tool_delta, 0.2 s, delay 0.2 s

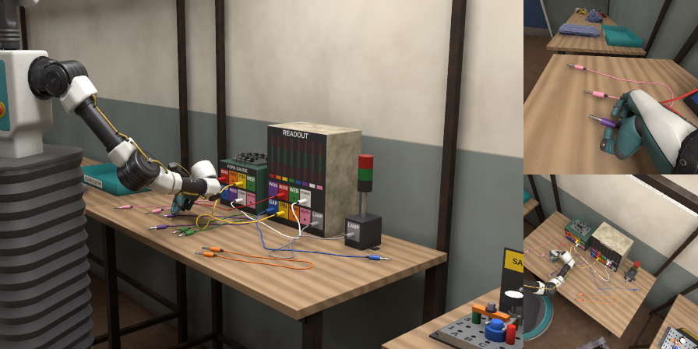R -314 575 2012, -45 89 -9, -21 0 98, 12, tips 18 28 106, 18 66 108, 6 44 74, -10 40 67, -21 39 59. Base. Camera 1435, 0 21 98, 100 0 0

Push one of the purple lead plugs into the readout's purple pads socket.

R493500513500499500501t500500500i500500500m500500500r500500500l500500500 B500500500
